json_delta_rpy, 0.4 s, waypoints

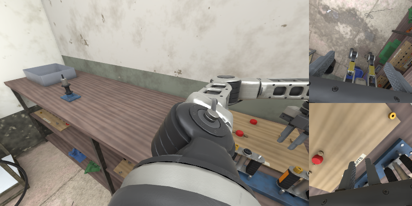R -307 -504 106, 16 11 -98, -55 83 0, 23. L 452 109 357, 0 0 -100, 0 -100 0, 110. Base. Head -74 32. Camera 64 -87 457, 23 -82 -52, -96 -27 0

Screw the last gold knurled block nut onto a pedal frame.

{"right": {"position": {"x": -33.4, "y": 8.2, "z": -10.6}, "rotation": {"roll": 0.6, "pitch": -1.2, "yaw": 30.2}}, "left": {"position": {"x": 0.2, "y": -0.5, "z": 0.1}}, "head": {"pan": 0.1, "tilt": 0.0}}
